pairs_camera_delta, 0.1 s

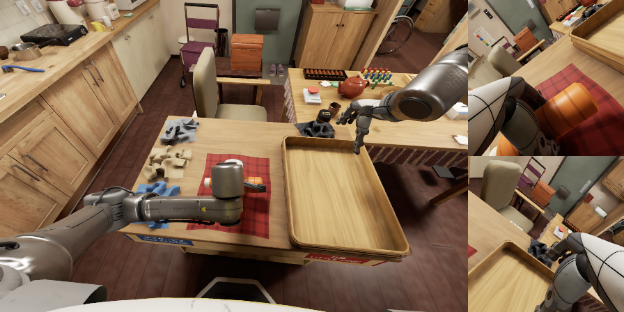R 341 -65 568, 0 63 77, 7 -77 63, 104, tips 9 -10 133, 25 112 135, 7 113 135, -11 113 131. L 10 99 673, 1 63 78, -7 78 -63, 42, tips 13 -14 134, 25 -73 135, 6 -73 136, -11 -76 131. Base. Camera 642, 0 -63 -78

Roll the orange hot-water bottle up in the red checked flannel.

R: position x=+0 y=+0 z=+0 rotation rx=+0.0 ry=+0.1 rz=+0.0 | L: position x=-2 y=+18 z=+3 rotation rx=-0.3 ry=+0.7 rz=+1.1 grip=-15 thumb thumb_x=-1 thumb_y=-30 thumb_z=-6 index index_x=-2 index_y=+18 index_z=-6 middle middle_x=+0 middle_y=+11 middle_z=-4 ring ring_x=+0 ring_y=+3 ring_z=-1 | base forward=+0 left=+0 turn_left=+0.0
